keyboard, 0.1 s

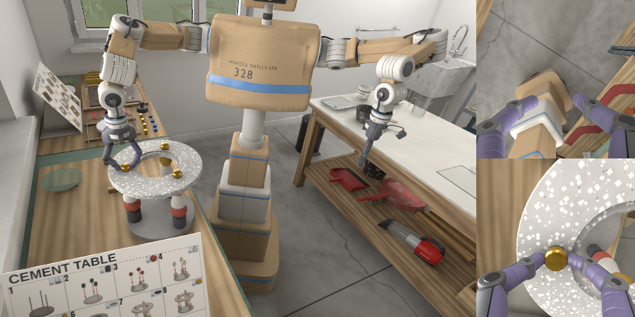R -307 569 709, 0 100 0, 89 0 46, 24, tips 0 -20 146, 0 20 146. L 472 531 787, -1 100 0, -51 -1 -86, 42, tips 0 29 146, 0 -29 146. Base. Camera 1634, 5 59 81, 100 -8 0

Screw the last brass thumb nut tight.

R> e11 x15
